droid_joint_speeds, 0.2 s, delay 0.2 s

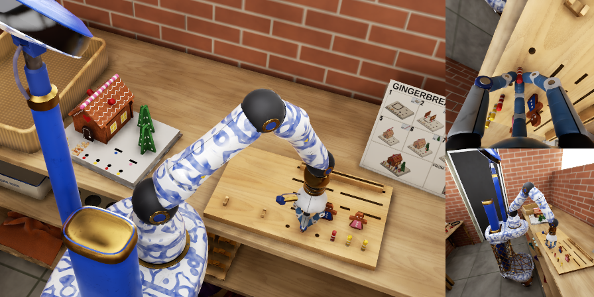R joints 53 41 8 109 -11 33 -40, 356 -319 859, -3 1 -100, 100 4 -3, 5, tips 0 -14 146, 9 7 146, -6 3 146. Torso joints 577. Base. Camera -697 -444 2216, 65 24 -72, 38 -92 3

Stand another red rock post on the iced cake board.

[0.02, -0.13, 0.03, 0.01, 0.03, 0.13, -0.03, 1.00, 0.000, 0.000, 0.000, 0.001, -0.008, -0.003, 0.004, -0.002, -0.005, 0.000, 0.000, 0.000, 0.00]
